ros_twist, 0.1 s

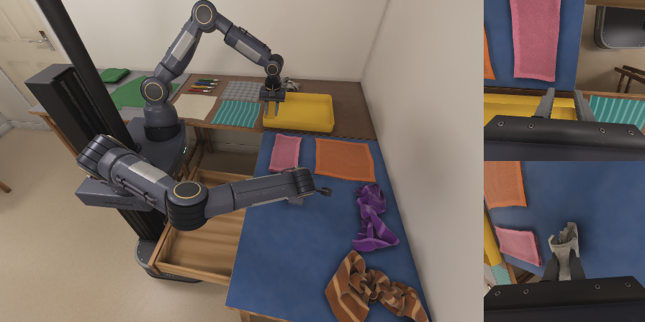R 646 -87 888, 3 52 -86, -5 -85 -52, 15. L 539 296 967, -1 0 -100, -100 9 1, 33. Base. Camera 552 -616 1589, -13 68 -72, 99 13 -5

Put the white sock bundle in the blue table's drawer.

right_twist: {linear: {x: -0.127, y: 0.009, z: 0.076}, angular: {x: 0.00, y: 0.00, z: 0.00}}
right_gripper: {position: 0.009}
left_twist: {linear: {x: 0.000, y: 0.000, z: 0.000}, angular: {x: 0.00, y: 0.00, z: 0.00}}
left_gripper: {position: 0.033}
cmd_vel: {linear: {x: 0.000, y: 0.000}, angular: {z: 0.00}}
